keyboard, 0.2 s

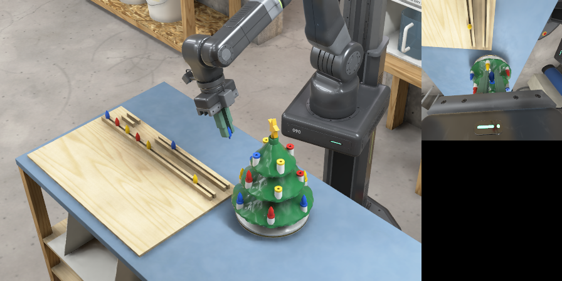R -7 1105 1410, 25 95 -20, 62 0 78, 12. Base. Camera 1298, -3 63 78, 100 4 0

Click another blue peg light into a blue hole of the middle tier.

> d31 r2 s25 k1 e5 l1 x12
